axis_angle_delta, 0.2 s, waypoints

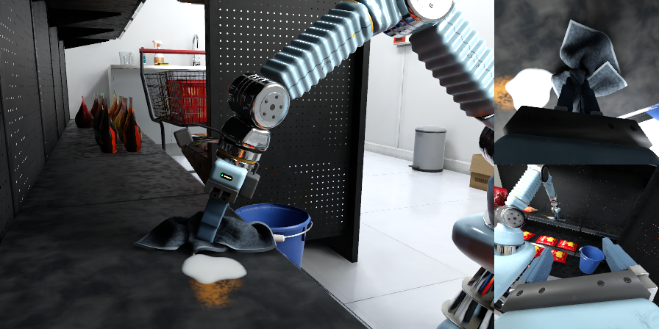R 464 -116 608, -11 99 -9, 92 13 37, 94. L 154 781 388, 17 32 -93, 89 -45 0, 16. Camera -447 944 618, 92 -35 -19, -36 -93 0

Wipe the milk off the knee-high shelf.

right position: 0.0 0.0 0.0; rotation: 0.21 -0.97 -0.09 0.1
left position: 0.0 -0.1 -0.3; rotation: -0.74 0.54 0.41 0.4; gripper: 0.8
